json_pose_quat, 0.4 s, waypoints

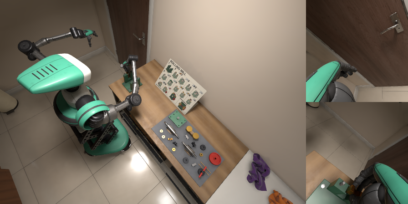R 472 97 142, -1 -18 -98, -5 98 -18, 11, tips 15 34 124, 21 60 125, 4 59 126, -12 86 124, -27 92 108. L 383 485 258, 18 11 -98, -85 -48 -21, 96, tips 15 12 123, 21 -106 124, 4 -106 125, -13 -107 122, -28 -104 102. Base. Camera 42 -647 1187, 35 31 -88, 76 -64 7
{"right": {"position": [0.472, 0.097, 0.142], "rotation": [0.006, 0.024, -0.995, 0.092], "gripper": 0.011, "thumb": [0.015, 0.034, 0.124], "index": [0.021, 0.060, 0.125], "middle": [0.004, 0.059, 0.126], "ring": [-0.012, 0.086, 0.124], "little": [-0.027, 0.092, 0.108]}, "left": {"position": [0.383, 0.485, 0.258], "rotation": [0.093, -0.859, 0.501, -0.050], "gripper": 0.096, "thumb": [0.015, 0.012, 0.123], "index": [0.021, -0.106, 0.124], "middle": [0.004, -0.106, 0.125], "ring": [-0.013, -0.107, 0.122], "little": [-0.028, -0.104, 0.102]}, "base": [0.000, 0.000, 0.000]}

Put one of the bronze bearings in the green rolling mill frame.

{"right": {"position": [0.473, 0.099, 0.137], "rotation": [0.001, 0.025, -0.997, 0.070], "gripper": 0.000, "thumb": [0.016, 0.044, 0.122], "index": [0.021, 0.054, 0.124], "middle": [0.004, 0.057, 0.124], "ring": [-0.012, 0.098, 0.122], "little": [-0.028, 0.099, 0.105]}, "left": {"position": [0.384, 0.485, 0.258]}}
